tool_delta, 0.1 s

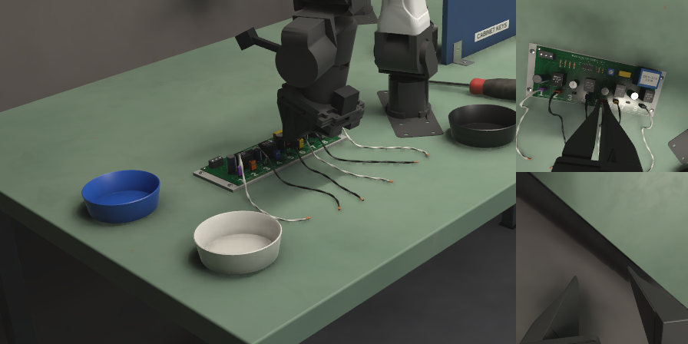R -55 376 1782, 0 100 2, 9 2 -100, 75. L 13 463 1094, -17 97 19, 73 0 68, 7. Camera 503, -3 43 90, 100 7 0

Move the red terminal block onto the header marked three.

L501500498500500500493
